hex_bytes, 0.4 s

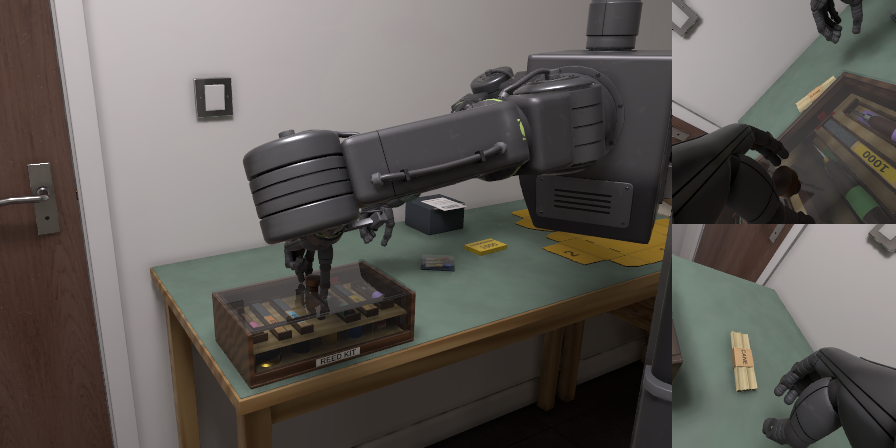R 81 400 1140, -2 100 3, -86 -3 51, 24, tips 13 21 105, 18 57 106, 3 57 105, -10 57 102, -23 59 92. L -39 394 902, -3 100 0, 46 1 -89, 60, tips 13 -3 105, 20 -76 105, 6 -75 105, -8 -34 56, -18 -33 50. Base. Camera 500, 0 31 95, 100 0 0

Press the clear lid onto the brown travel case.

800800800800800800B4E800800800800800800800800800800800800800800800814835679800800800403800800800800800800800800800800800800800800800800800800
